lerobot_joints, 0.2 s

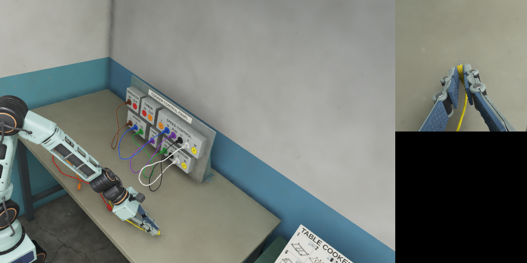R joints -13 8 -49 131 -88 6 103, 432 -337 48, 44 -55 -71, -78 -63 1, 10. Torso joints 150. Base. Camera -175 -845 1072, 68 47 -57, 66 -72 20
{"j1.pos": -13.1, "j2.pos": 8.4, "j3.pos": -49.0, "j4.pos": 131.3, "j5.pos": -87.9, "j6.pos": 6.4, "j7.pos": 103.0, "grip.pos": 7, "t1.pos": 150.2, "forward.pos": 0.0, "left.pos": 0.0, "turn_left.pos": 0.0}

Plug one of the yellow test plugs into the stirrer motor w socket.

{"j1.pos": -5.4, "j2.pos": 5.6, "j3.pos": -40.3, "j4.pos": 129.6, "j5.pos": -61.9, "j6.pos": 9.0, "j7.pos": 74.9, "grip.pos": 0, "t1.pos": 150.3, "forward.pos": 0.0, "left.pos": 0.0, "turn_left.pos": 0.0}
